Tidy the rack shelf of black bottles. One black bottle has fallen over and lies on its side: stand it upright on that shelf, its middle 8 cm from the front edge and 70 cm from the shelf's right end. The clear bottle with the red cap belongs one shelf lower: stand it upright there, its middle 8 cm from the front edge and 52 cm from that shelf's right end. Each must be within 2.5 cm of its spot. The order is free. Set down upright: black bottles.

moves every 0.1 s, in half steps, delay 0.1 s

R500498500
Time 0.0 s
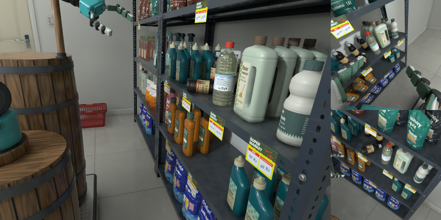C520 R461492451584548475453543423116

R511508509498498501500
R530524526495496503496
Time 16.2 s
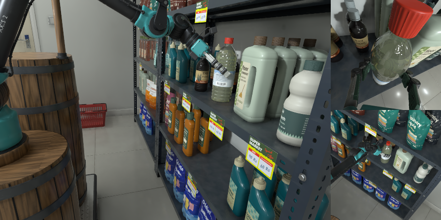C520 R561530453576562482478500403069

R410488491
R398492489
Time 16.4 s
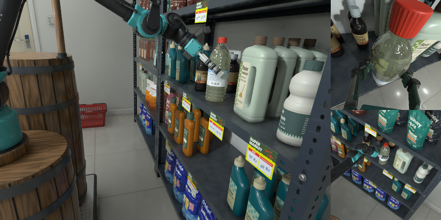C520 R552529453577562483478500402069

R396500488
R402512491
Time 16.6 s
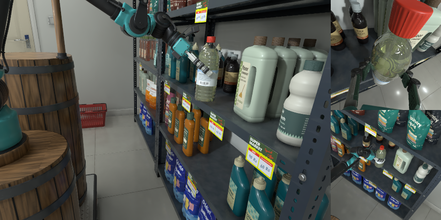C520 R541530451577562483478500402069

R430544497
R462578504
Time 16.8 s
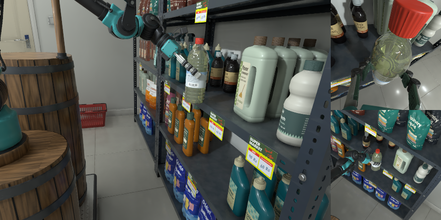C520 R531533450577562483478500402069

R484596508
R492598510
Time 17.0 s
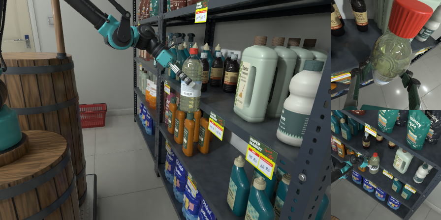C520 R529543451577561482478500402069

R495598511
R495596511
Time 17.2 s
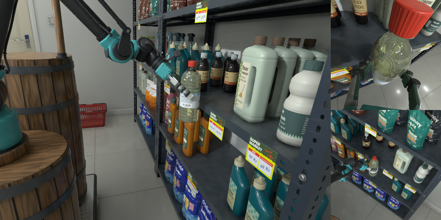C520 R528555452577561482478500403069

R495596511
R495596511
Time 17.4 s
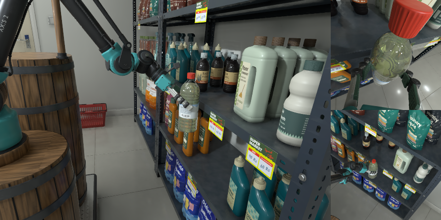C520 R528567453577561482478500403069

R497596509
R500596510
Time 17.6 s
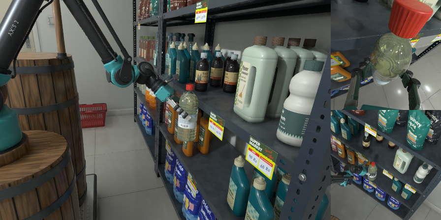C520 R528579454577561482478500402069

R505594511
R511594512
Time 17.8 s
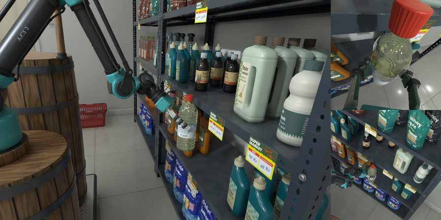C520 R529590455577561482478500402069

R519592511
R528590513
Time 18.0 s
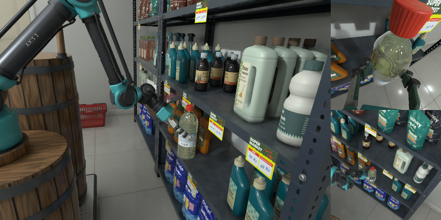C520 R531602456577561482478500402069

R535586513
R541580514500500500500
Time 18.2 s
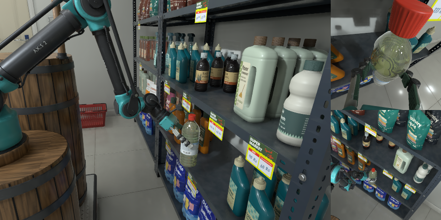C520 R535613458577562482478500403069

R553562517
R565542521
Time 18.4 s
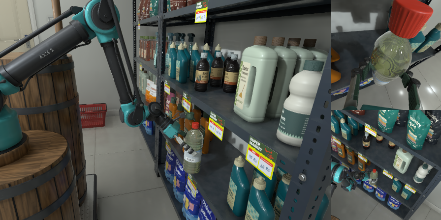C520 R540622459577561482478500403069

R572520524
R573504526
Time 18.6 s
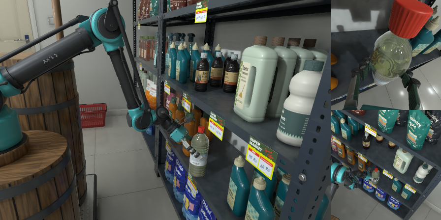C520 R548627462577562482478500403069

R565496521
R552494516
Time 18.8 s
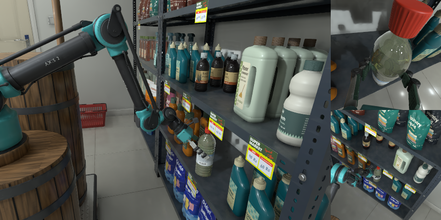C520 R557628464576562482478500403069

R527492508
R505490504
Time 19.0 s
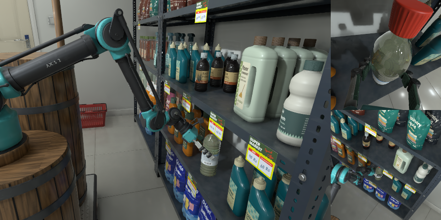C520 R562629466577562482478500403069

hold
hold
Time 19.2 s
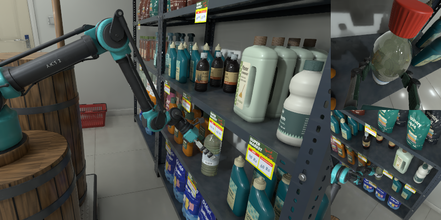C520 R562629466577562482478500403069

hold
R498496501
R498502501
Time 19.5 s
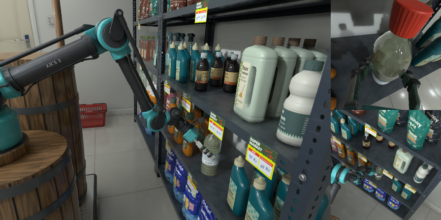C520 R562628466577562482478500402069

R497504499
R496504501
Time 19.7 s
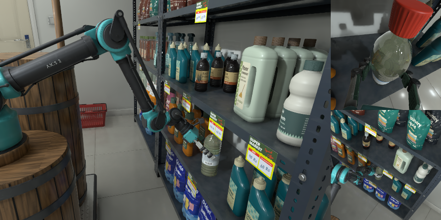C520 R562630466577562482478500402069

R496502501
R497492499
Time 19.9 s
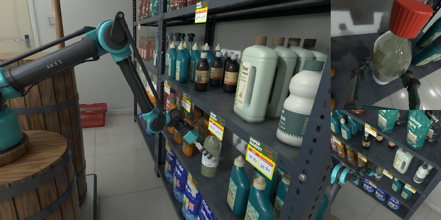C520 R562631466577562482478500402069

R498492501
hold
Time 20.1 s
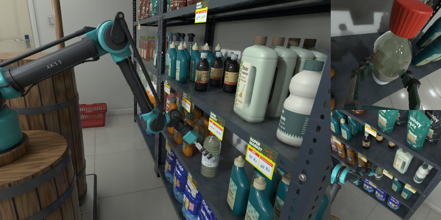C520 R562631466577562482478500402069

hold
hold
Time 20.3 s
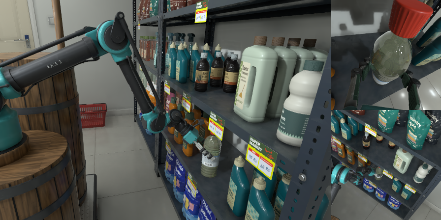C520 R562631466577562482478500402069

hold
R497496499500500500535
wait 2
